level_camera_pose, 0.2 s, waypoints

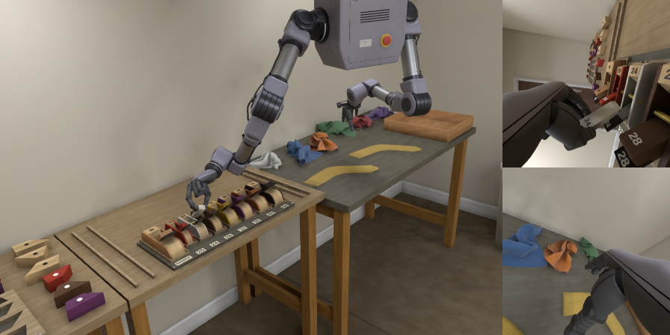R 432 677 2092, 9 99 12, -8 -11 99, 96, tips 15 -12 123, 26 105 124, 5 106 125, -16 106 122, -40 102 103. L -225 720 1388, 12 66 -74, 88 27 39, 17, tips 15 -31 124, 22 -64 125, 5 -63 125, -12 -42 56, -28 -40 51. Base. Camera 1698, -2 39 92, 100 6 0
R608669773509599512492489599096t500500500i500500500m500500500r500500500l500500500 L444680597512566426588527539017t500500500i500500500m500500500r500500500l500500500 B500500500

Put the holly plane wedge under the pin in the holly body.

L444682596513565426587528540002t507453471i498526488m500527485
